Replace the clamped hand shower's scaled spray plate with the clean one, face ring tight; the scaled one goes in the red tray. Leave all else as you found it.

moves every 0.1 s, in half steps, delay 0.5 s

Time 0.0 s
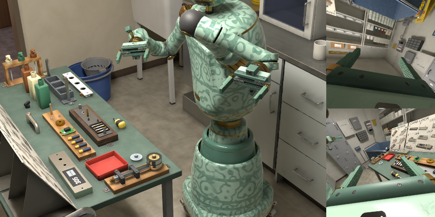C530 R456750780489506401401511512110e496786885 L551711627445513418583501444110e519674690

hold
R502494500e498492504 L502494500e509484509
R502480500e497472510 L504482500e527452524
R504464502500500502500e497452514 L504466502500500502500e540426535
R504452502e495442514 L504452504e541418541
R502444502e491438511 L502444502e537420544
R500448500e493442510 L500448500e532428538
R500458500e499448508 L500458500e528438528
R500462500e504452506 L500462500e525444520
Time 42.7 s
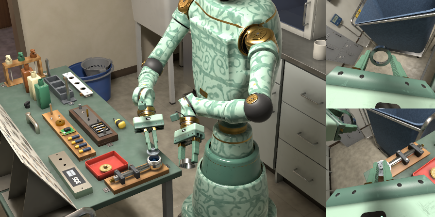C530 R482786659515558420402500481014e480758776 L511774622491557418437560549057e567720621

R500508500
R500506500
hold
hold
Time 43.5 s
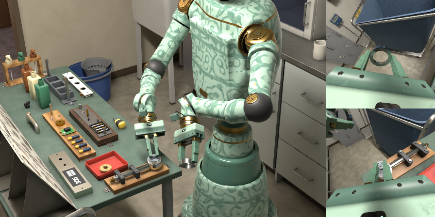C530 R482791657515557420402500481013e482759774 L511773622491557418437560549057e567720621

R490462559500502502500 L471510546533470512500
R487472581e483510577 L469512548533470514500
R484480593500502500500 L465512548533470514500
R482484597500502500500 L465510548535470514500
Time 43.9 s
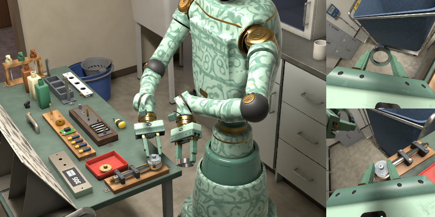C530 R482788660515557420402501482034e481759776 L506775628498568427428550548057e562720622

R482488599500502500500 L465510548535468514500
R484488597500504500500 L467510548535468514500
R484488587 L465510548533468514500
R487488575 L465508548533470514500
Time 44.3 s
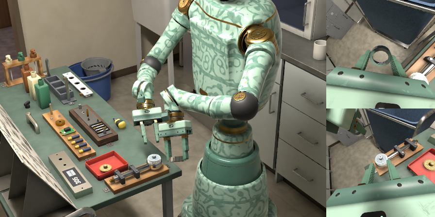C530 R478782677513557419401500484034e477760791 L499778638506584446413531539057e555720624

R490492559500500498500 L465508548533470514500
R491494544 L463510546533470514500
R496498524500500500500 L465512542529472512500
R499498508 L470518538523478510500
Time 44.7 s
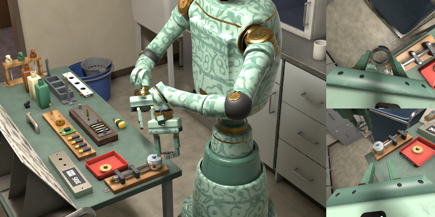C530 R475779697511557419401500486034e475759812 L492780648507595471404514522057e551721626

L476526529514488507500
L485532519506496504500
L493530510
L500524502
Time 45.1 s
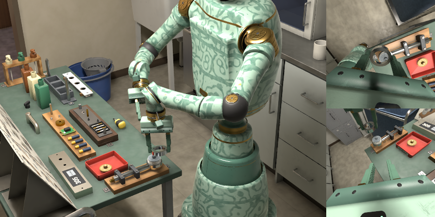C530 R473779705511557419401500487034e475756822 L484783658503600495400503503057e549724628

L502514500
L502506500
hold
hold
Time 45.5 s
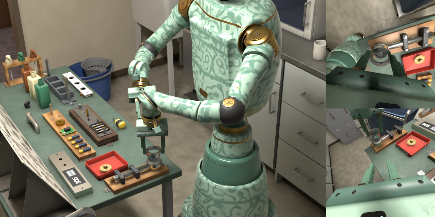C530 R473779705511557419401500486034e475756822 L481788662500600500400500499057e547729631

hold
hold
hold
L500502502
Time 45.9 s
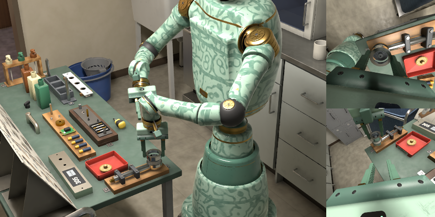C530 R473779705511557419401500486034e475756822 L481791662500600500400500499057e547730631

L502504502
L502506502
L502508500
L500508500e502512504
L500508500
L502506500
L500502500
L500500500
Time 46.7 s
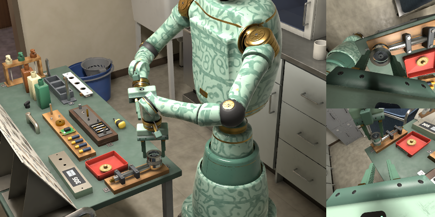C530 R473779705511557419401500486034e475756822 L481792662500600500400500499057e548731632

hold
hold
L500502500500550500500
L502502500500600500500
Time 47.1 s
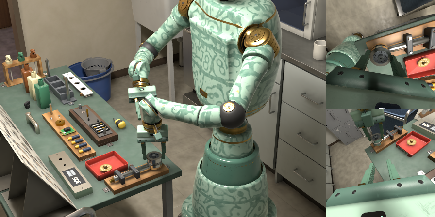C530 R473778705511557419401500486034e475756822 L481793662500600500400500499057e548732632

L502502500500618500500
L502502500500618500500
L500502500500618500500
L500502500500620500500
L500502500500620500500
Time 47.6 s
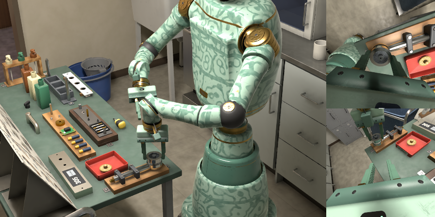C530 R473779705511557419401500486034e475756822 L481793662500600500403500524057e548733632

L500502500500618498500e504514506
L500502500500620498500
L500502500502620500500
L500502500502618500500
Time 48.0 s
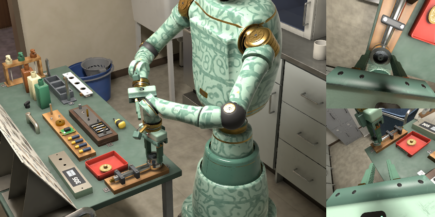C530 R473779705511557419401500486034e475756822 L481793662500600499458500591057e549734633

L500502500502618500500
L500502500502620498500
L500502500500620498500
L500502500500618498500
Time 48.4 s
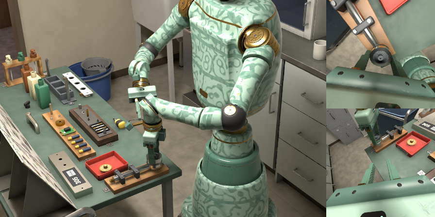C530 R473779705511557419401500486034e475756822 L481793662500600499545501589057e549736634

L500502500500618498500
L500502500500620498500
L500502500500620498500e499512510
L500502500500620498500
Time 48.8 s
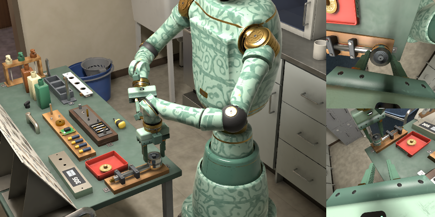C530 R473779705511557419401500486034e475756822 L481793662499600500600501509057e549738634

L502502500500618500500
L502502502500618500500
L502502502500620500500
L502502502500620500500
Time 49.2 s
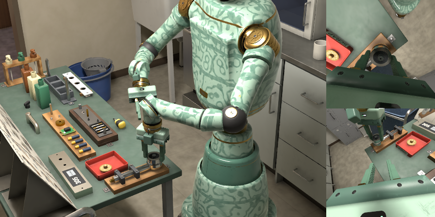C530 R473779705511557419401500486034e475756822 L481794662499600500577501437057e550739635

L502502502500612498500
L502502500500570498500
L502502500500516500511
L502502500500456500500e502506502
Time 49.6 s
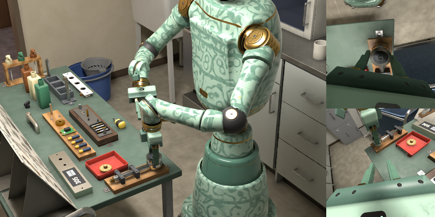C530 R473779705511557419401500486034e475756822 L481794662500600500499500400057e550740636

L502500500500408500500
L500498500500388500500
L500498500500384500500
L500500500500386500500
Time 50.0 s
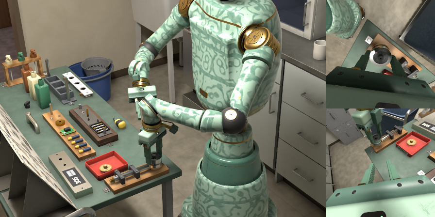C530 R473779705511557419401500486034e475756822 L481794662500600500440500420057e550741637

L502500500498386500500
L500498500498384500500
L500498500500384500500
L500500500500386500500e500500500
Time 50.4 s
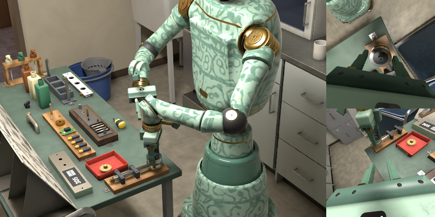C530 R473779705511557419401500486034e475756822 L481794662500600500513500401068e550740636

L500500502500386500500
L500498502498386500500
L500498500498386500500
L502500500500386500500
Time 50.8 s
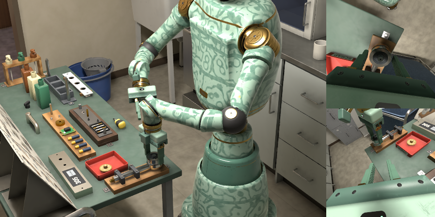C530 R473779705511557419401500486034e475756822 L481794662500600500578500437068e549738635

L502498500500384500500
L500498500500384500500
L500500500500386500500
L500500500500386500500e500498500
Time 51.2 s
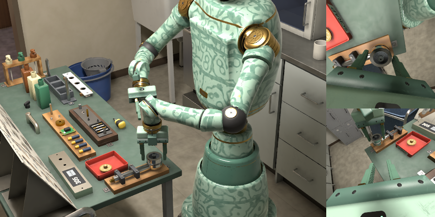C530 R473779705511557419401500486034e475756822 L481794662500600500598500518068e549738634

L502498500500384500500
L502498500500386500500
L500498500500386500500
L500500500500384500500
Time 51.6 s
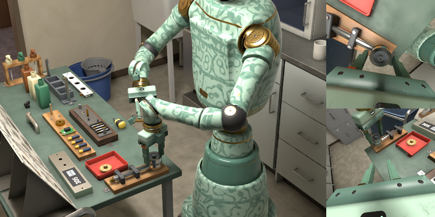C530 R473779705511557419401500486034e475756822 L481794662499600500550500586068e549736634

L502500502500392500500
L500498502500434500500
L500498500500478500500
hold
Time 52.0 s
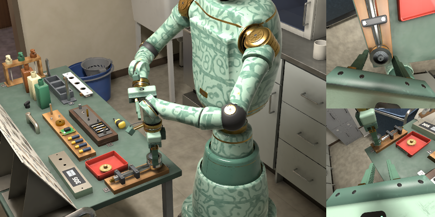C530 R473779705511557419401500486034e475756822 L481794662500600500467500594068e549735633

hold
L502500500500504500480
L502500500500514500500
L500498502500552500500
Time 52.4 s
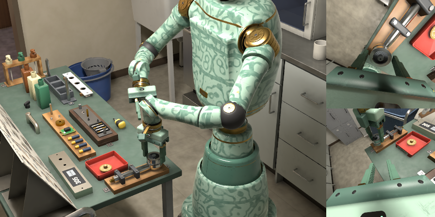C530 R473779705511557419401500486034e475756822 L481794662500600500418500557068e548733633

L500498500500592500500
L500498500500612500500e504512504
L500498500500614500500
L500498500502614500500
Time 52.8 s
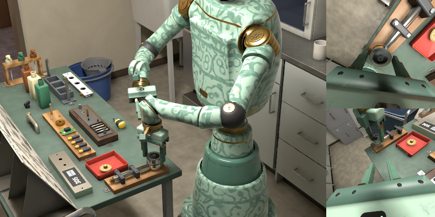C530 R473779705511557419401500486034e475756822 L481794662500600500419500559057e548733633

L500498500502614500500
L502498500502614500500
L502500500502614500500
L502500500502614498500
